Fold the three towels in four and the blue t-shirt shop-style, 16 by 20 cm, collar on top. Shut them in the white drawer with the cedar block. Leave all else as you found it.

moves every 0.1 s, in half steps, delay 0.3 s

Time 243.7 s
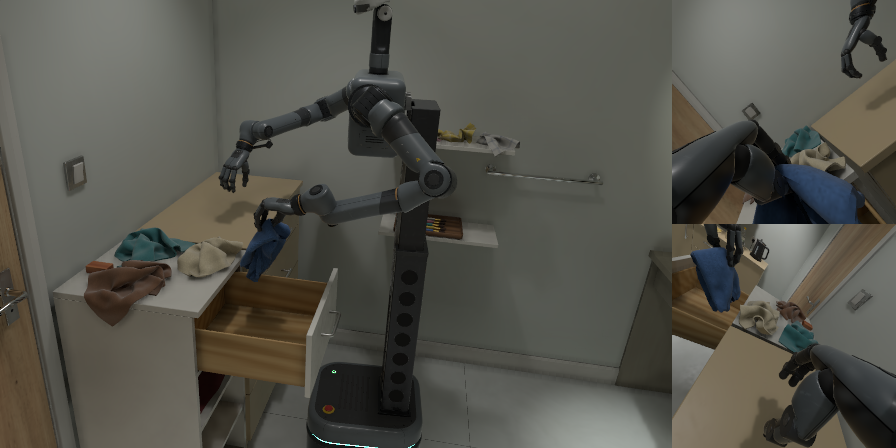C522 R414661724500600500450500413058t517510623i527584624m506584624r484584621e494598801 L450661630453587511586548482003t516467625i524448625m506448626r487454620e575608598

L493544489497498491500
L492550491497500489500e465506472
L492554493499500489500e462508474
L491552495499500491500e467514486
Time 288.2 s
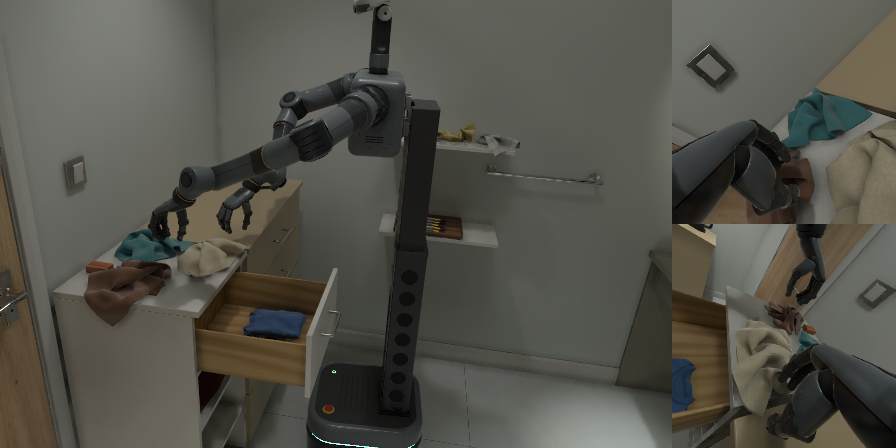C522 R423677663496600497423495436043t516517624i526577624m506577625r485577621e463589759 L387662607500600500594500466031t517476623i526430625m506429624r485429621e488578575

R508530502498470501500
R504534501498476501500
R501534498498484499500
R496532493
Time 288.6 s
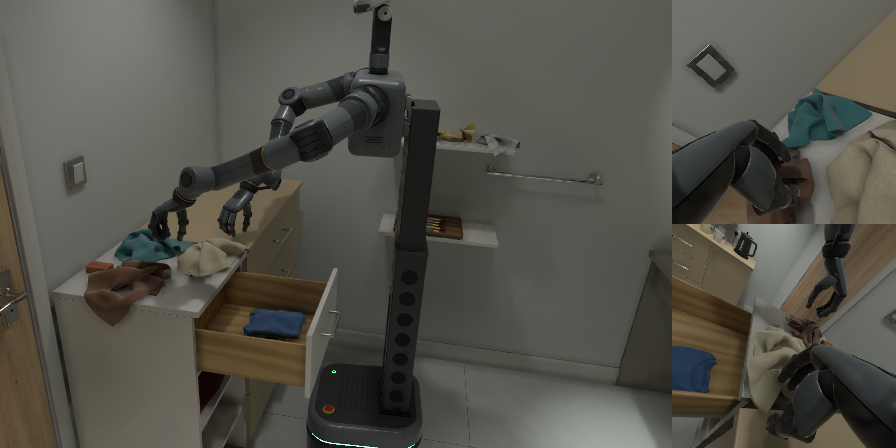C522 R425680663496600495442494418043t516517624i526577624m506577625r485577621e462586759 L387662607500600500594500466031t517476623i526430625m506429624r485429621e488578575

R494526492
R496520493
R497510497
hold
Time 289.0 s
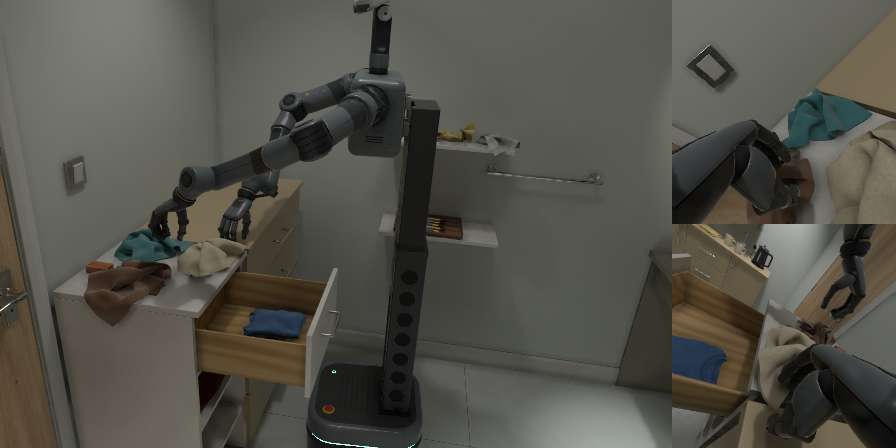C522 R425688662497600494451493413043t516517624i526577624m506577625r485577621e463590757 L387662608500600500594500466031t517476623i526430625m506429624r485429621e488578575

hold
hold
R498502499
R496504499
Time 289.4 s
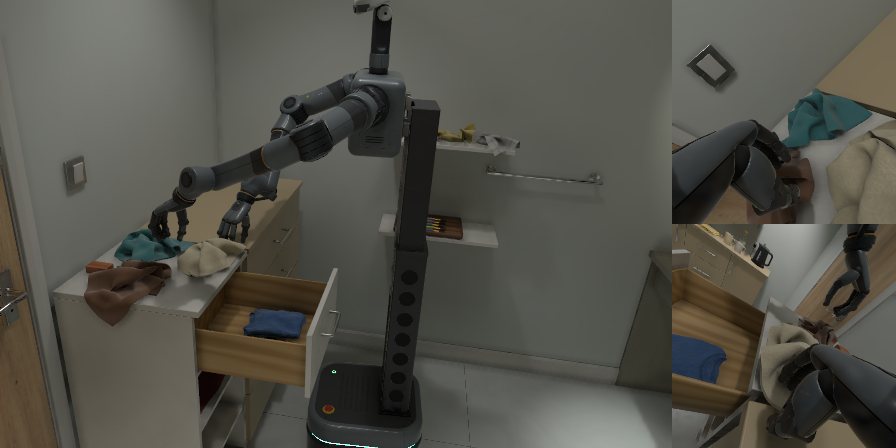C522 R424690662497600494450493413043t516517624i526577624m506577625r485577621e464593755 L387662607500600500594500466031t517476623i526430625m506429624r485429621e488578575

R496504499
R494502498
R494502498
R496502499501500502500
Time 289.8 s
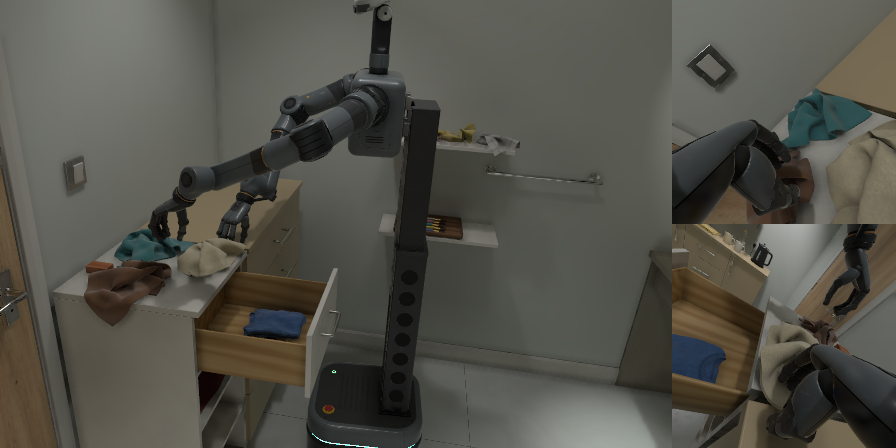C522 R424690662497600494450493413043t516517624i526577624m506577625r485577621e464593755 L387662607500600500594500466031t517476623i526430625m506429624r485429621e488578575

R498502499
R500502500500500500500
R500500500
hold
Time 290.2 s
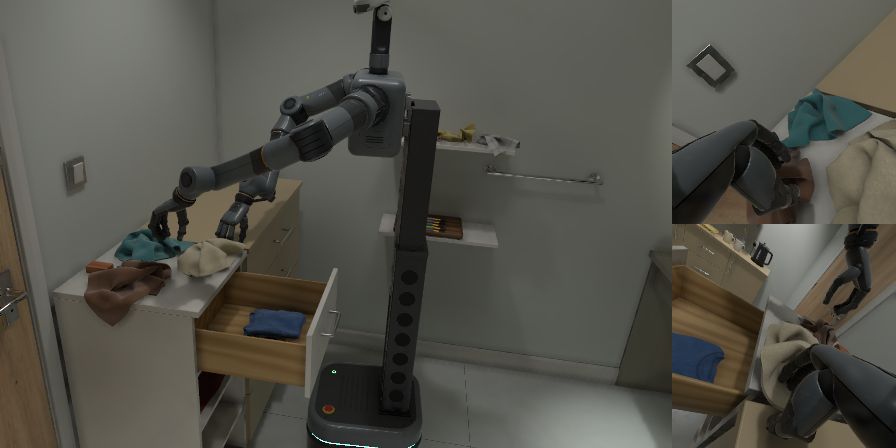C522 R422691661496600494450493413043t516517624i526577624m506576625r485577621e464593754 L387662607500600500594500466031t517476623i526430625m506429624r485429621e488578575

Rm500501499
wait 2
R500502500
R500506500m500500501
R500508500
R500508500
Rt501500500
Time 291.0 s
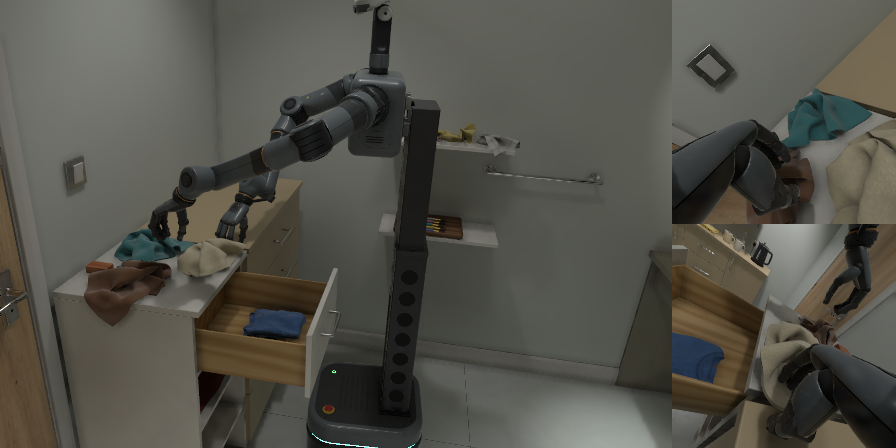C522 R422691661496600494450493413044t516517624i526577624m506577624r485577621e464594753 L387662607500600500594500466031t517476623i526430625m506429624r485429621e488578575

hold
hold
hold
hold
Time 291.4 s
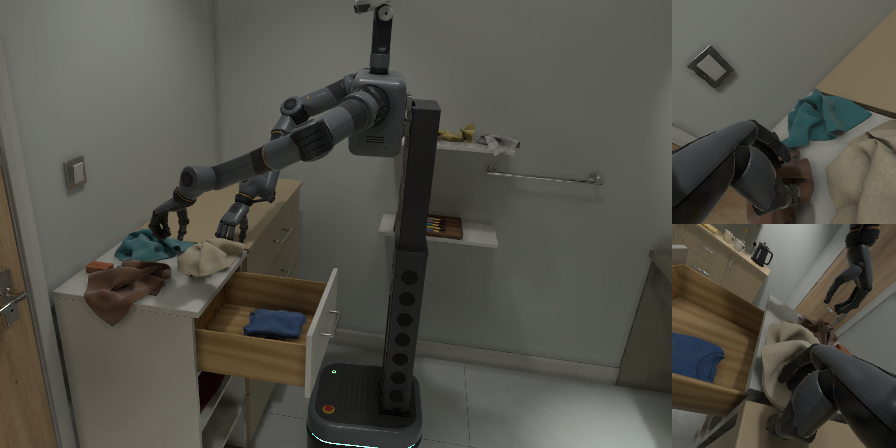C522 R422691661496600494450493413044t516517624i526577624m506577625r485577621e464594753 L387662608500600500594500466031t517476623i526430625m506429624r485429621e488578575

Rt500504500i500496500m500495500r500495500
Rt500505500
Ri500496500m500494500r500495500
R499506502t501505500i500496500m500494500r500495500
Rt501505500i500496500m500494500r500495500
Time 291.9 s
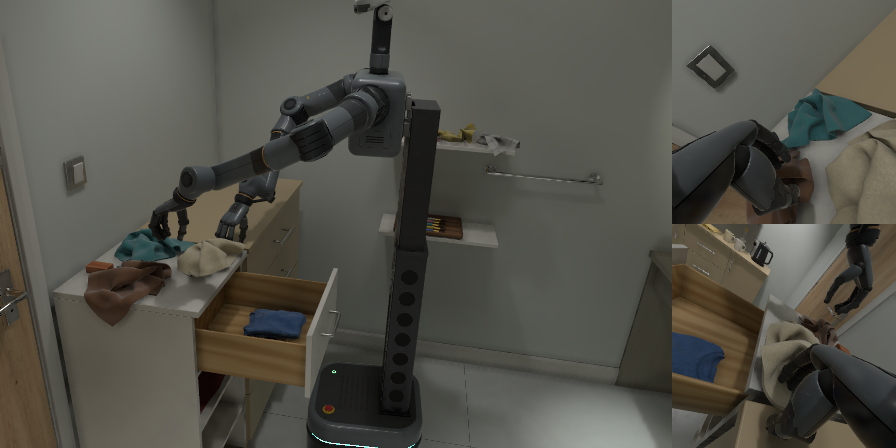C522 R422691661496600495451493413043t516517623i526576624m506576625r485576621e464594753 L387662608500600500594500466031t517476623i526430625m506429624r485429621e488578575

R498506499t501505500i500496500m500494500r500495500
Rt501506500i500496500m500494500r500495500
Ri500496500m500494500r500495500
Rt500506500i500496500m500494500r500494500
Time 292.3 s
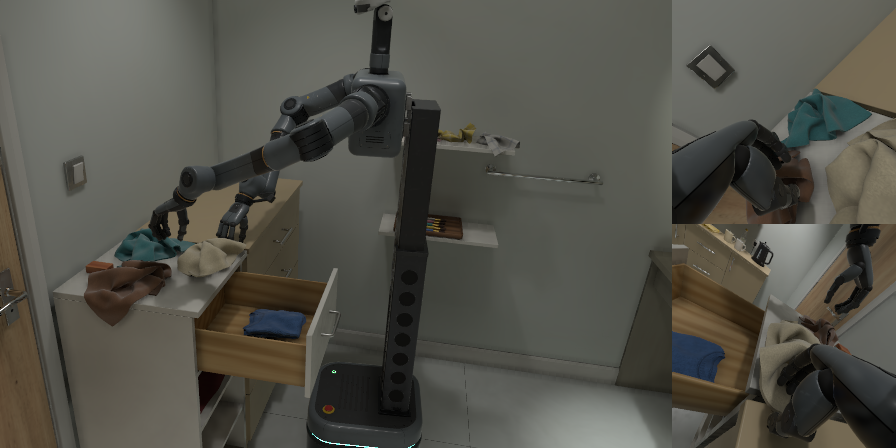C522 R422691661496600495451494413034t516519624i526571624m506568625r485569621e464594753 L387662608500600500594500466031t517476623i526430625m506429624r485429621e488578575

Rt500507500i500496500m500494500r500494500
Ri500496500m500494499r501494500
R498508499t500508499i500496500m500494499r501494500
Rt500508499i500495500m500494499r501494500
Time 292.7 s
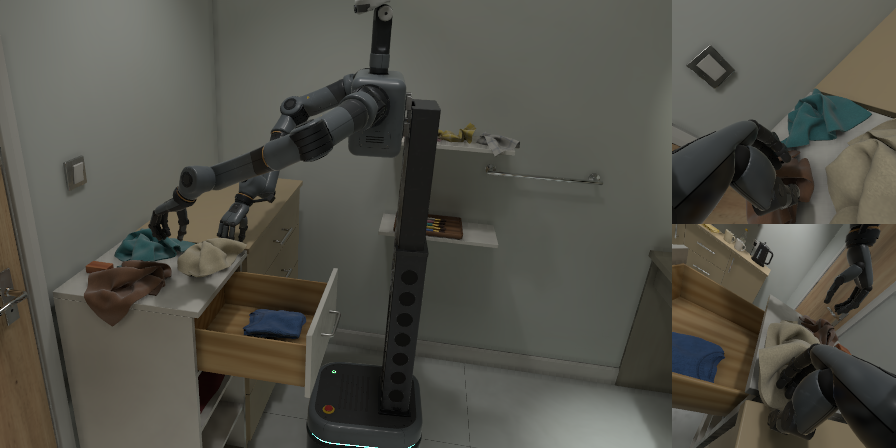C522 R422691661496600495451493413026t517522624i525566625m506561625r486563621e464594753 L387662608500600500594500466031t517476623i526430625m506429624r485429621e488578575

Ri500495500m500495500r501494500
Rt501506500i500495500m500495500r501494500
Rt501505500i499495500m500495500r501494499
Rt500505500i499494500
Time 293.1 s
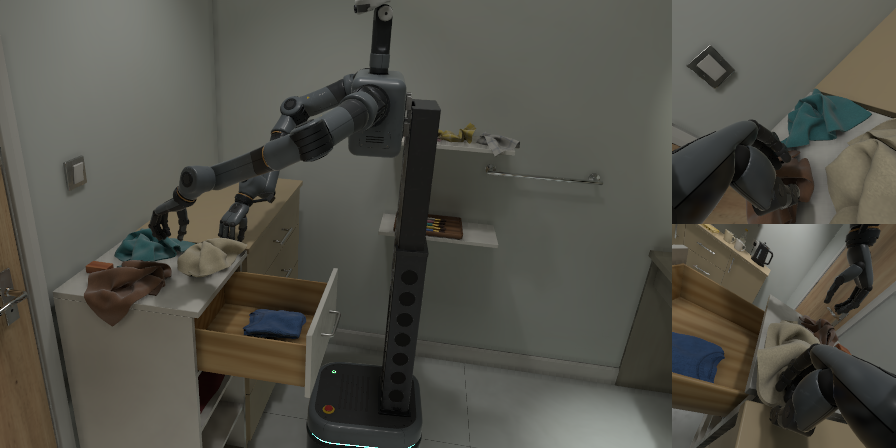C522 R422691661496600494451493413014t516528624i525561625m506554624r487555621e464594753 L387662608500600500594500466031t517476623i526430625m506429624r485429621e488578575

Rt500506500i499494500m500497500
R501508504t500505500i499493499
Rt500506500i500498499
Rt500507500
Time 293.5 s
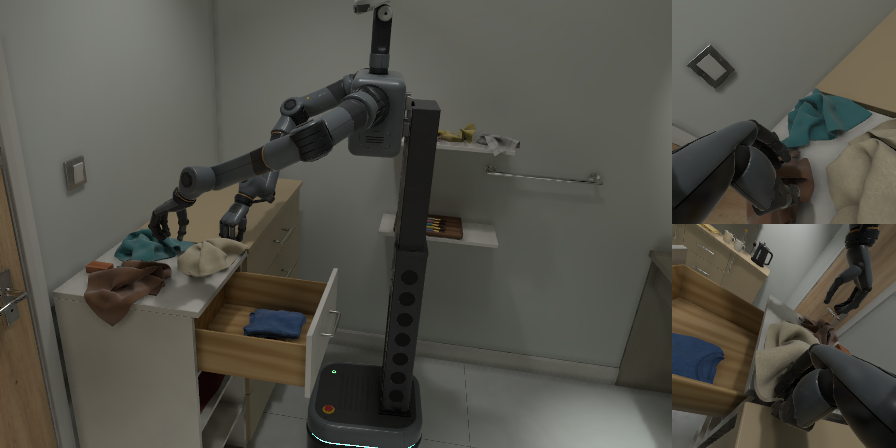C522 R422691661496600494451493413003t517534624i524557625m506549625r487548621e464594753 L387662607500600500594500466031t517476623i526430625m506429624r485429621e488578575

Rt500508499
Rt500509499
Rt500509497i499494498m500496498
Rt501516494i499489496m500494496
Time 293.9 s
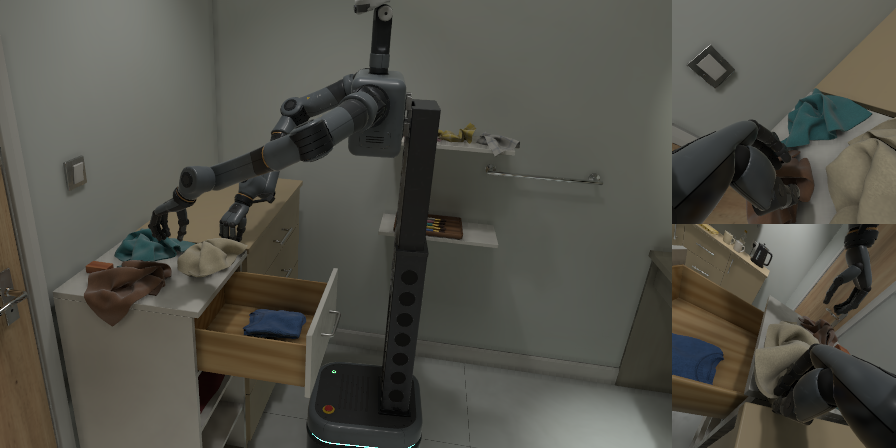C522 R422691661496600494450493413000t517537625i524555625m506549626r487547621e465594753 L387662607500600500594500466031t517476623i526430625m506429624r485429621e488578575

Rt502522490i499485494m500492495
Rt503522491i499485495
hold
hold
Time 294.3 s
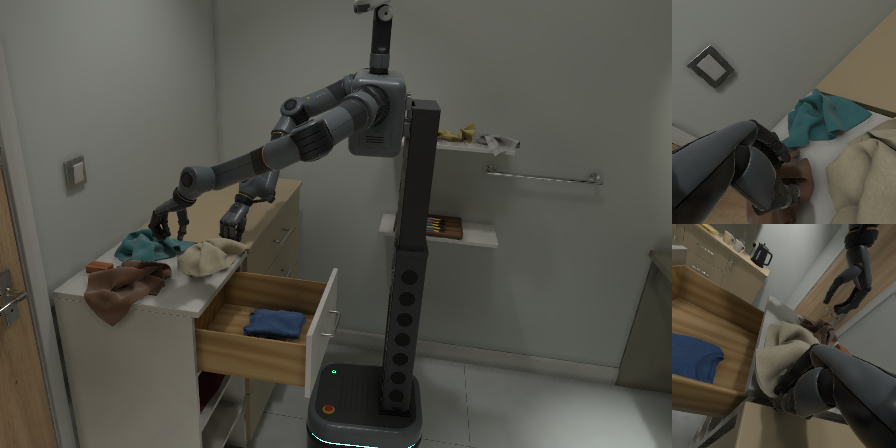C522 R422691661496600494450493413000t517541624i524556625m506549625r487547621e465594753 L387662607500600500594500466031t517476623i526430625m506429624r485429621e488578575

Ri499486494
hold
hold
hold
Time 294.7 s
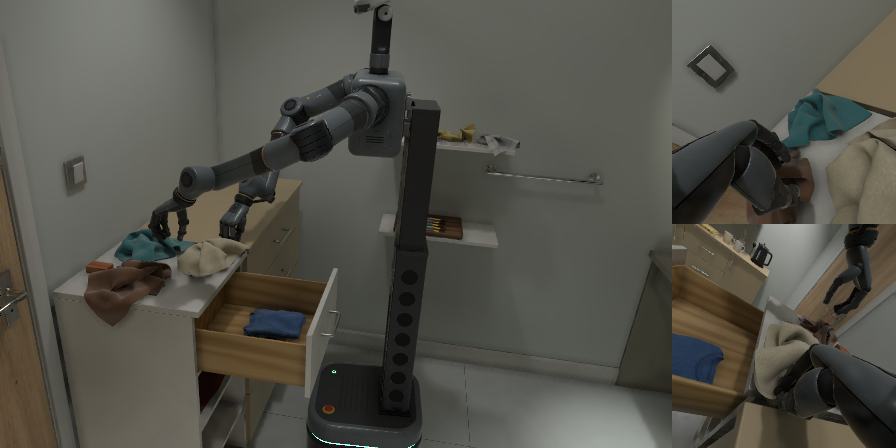C522 R422691661496600494451493413000t516544623i524554626m506548625r487547621e465594753 L387662607500600500594500466031t517476623i526430625m506429624r485429621e488578575

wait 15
R501500502
R501492502
R499480504
R498470506
R499466510
R497466516500502500500
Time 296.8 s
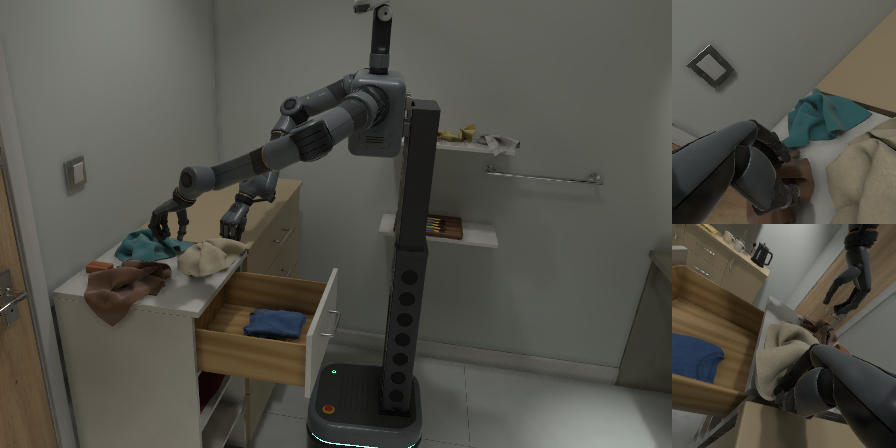C522 R422690661496600494450493413000t516546623i524554625m506549625r487547621e464594754 L387662607500600500594500466031t517476623i526430625m506429624r485429621e488578575

R495468522500504500500
R496470526501504498500
R496474528501504498500
R495478530500504500500
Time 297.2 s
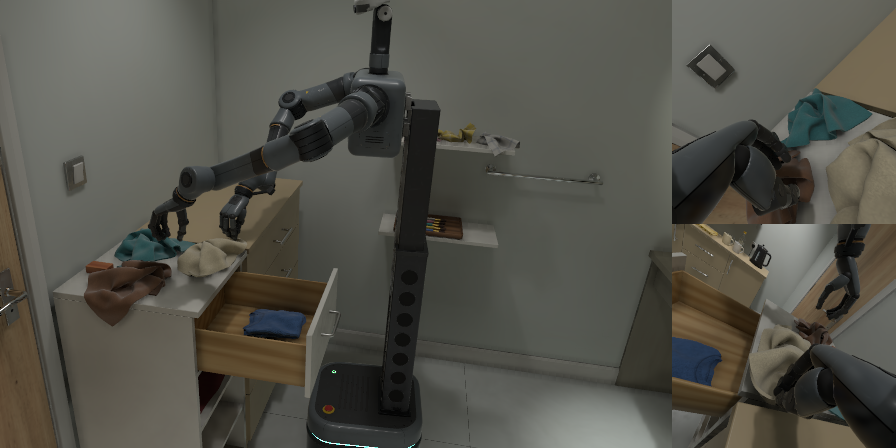C522 R422684663496600494450493414000t516546623i524554625m506549625r487547621e462588757 L387662607500600500594500466031t517476623i526430625m506429624r485429621e488578575

R497480530
R497482530500502500500
R497482530500504500500
R496482532500504500500
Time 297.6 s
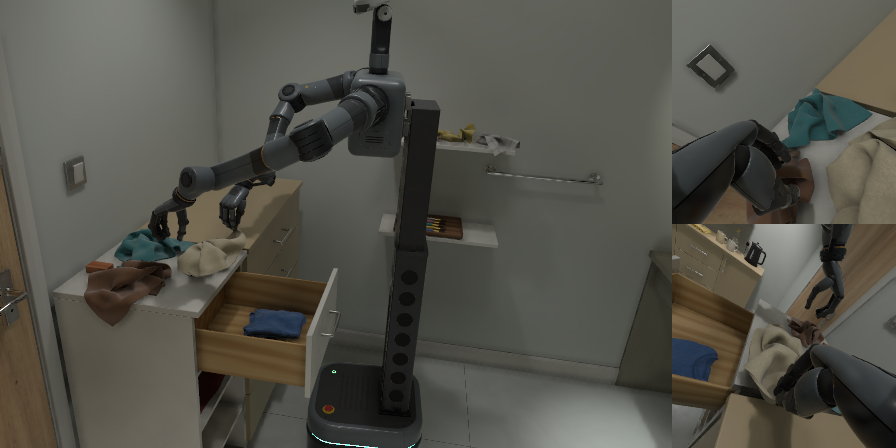C522 R421678669496600494447493415000t516546623i524554625m506549625r487547621e462582763 L387662607500600500594500466031t517476623i526430625m506429624r485429621e488578575

R496484532500504500500
R496484532500504500500
R498486535501504498500
R497486537501504498500
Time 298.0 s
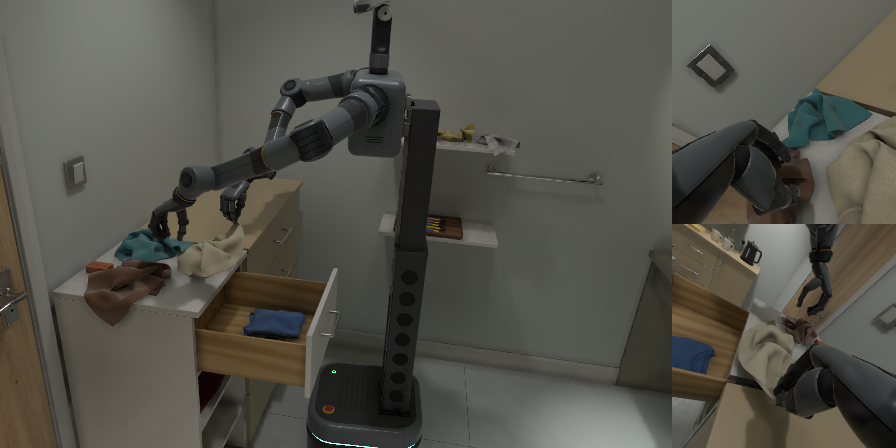C522 R420674676496600494445493417000t516546623i524554625m506549625r487547621e463579770 L387662607500600500594500466031t517476623i526430625m506429624r485429621e488578575

R497488537500504500500
R496488539
R498490539500502500500
R496492541500504500500
